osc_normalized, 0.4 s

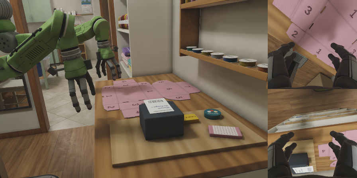R 505 -281 948, 15 3 -99, 9 100 4, 100, tips 18 -59 146, 18 58 147, -18 58 147, -18 -58 147. L 601 70 936, 8 2 -100, 61 -79 4, 101, tips 18 59 147, 18 -58 147, -18 -58 147, -18 58 147. Base. Camera 580 -942 1193, 14 94 -32, 98 -16 -6

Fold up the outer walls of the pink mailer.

[0.500, 0.204, -0.050, 0.044, -0.223, -0.128, -0.20, 0.000, 0.056, -0.001, 0.000, -0.075, -0.002, 0.000, -0.075, -0.002, 0.000, 0.075, -0.002, 0.301, 0.125, -0.084, -0.119, -0.142, 0.932, -0.19, 0.000, -0.061, 0.001, 0.000, 0.074, 0.000, 0.000, 0.074, 0.000, 0.000, -0.074, 0.000, 0.000, 0.000, 0.000]
